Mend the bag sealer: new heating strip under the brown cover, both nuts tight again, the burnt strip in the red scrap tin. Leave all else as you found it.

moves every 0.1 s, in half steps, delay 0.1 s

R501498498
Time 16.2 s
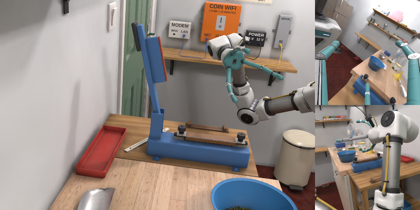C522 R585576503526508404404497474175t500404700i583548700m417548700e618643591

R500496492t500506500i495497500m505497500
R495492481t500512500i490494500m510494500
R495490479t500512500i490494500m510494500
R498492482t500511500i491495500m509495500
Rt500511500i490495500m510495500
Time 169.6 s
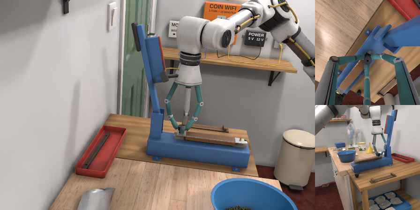C522 R529612476500600500495500600022t500483699i515509699m484507700e600529534

R502498500500360500500t500498500
R501498498500350500500t500499500e470546530
R501498498500348500500m499500500
R501498498500346500500t500499500m499500500e472546523
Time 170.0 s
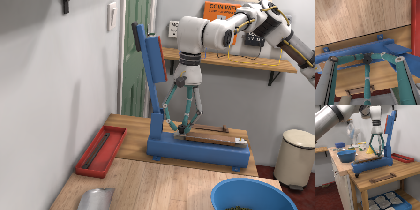C522 R529612476500600500427500569026t500481699i517510699m483509699e596534540

R501498498500346500500i501500500m499501500
R501498498500346500500i501500501e476548520
R501498498500346500500m500501501
R501500498500346502500t500499501e478542513
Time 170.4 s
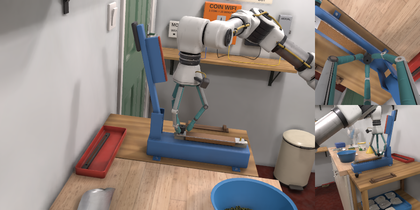C522 R529612476500600499400500490028t500480699i518510699m482510699e592541544

R501500498500346502500
R501498498500346502500e482540510
R501498498500346500500
R503498497500346500500e482538502
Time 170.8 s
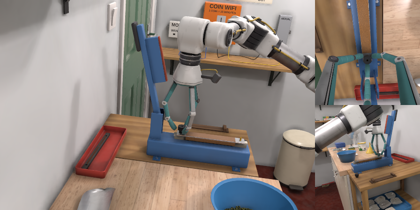C522 R529612476500600499442499418029t500479700i518510699m482510700e589548547

R503500497500346500500
R501498498500346502500
R502498500500346502500e486536503
R501498498500346502500
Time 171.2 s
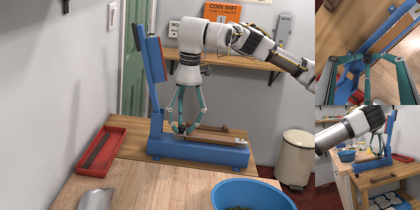C522 R529612476500600499524499403029t500479700i518510699m482510700e586554548

R501498498502346501500e489530496
R501500498500346500500t500506500i496498500m505497500
R501498498500346500500e493516496
R501498498500370500500t500506500i496498500m505497500e500500498
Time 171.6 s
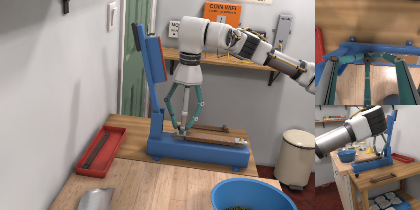C522 R529612476500600499593499464022t500483700i516510700m485508700e584560548

R501498498500412502500t500503499i497498499m503498499
R503498497500480502500t500507497i493495497m510496496
R503498497500552500500t500511496i488492495m515494494e505482497
R501498498500608500500i489493496
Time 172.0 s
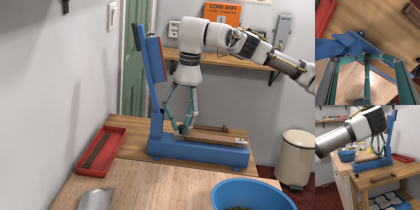C522 R529612476500600499599500489019t500485699i515507699m486508699e585558548

R501496498502638500500i488495496m513493495e510470491
R501496498500650500500m511492496
R501496498500654500500t500506498i490499497m507494497e513466493
R503498497500656500500m507493497
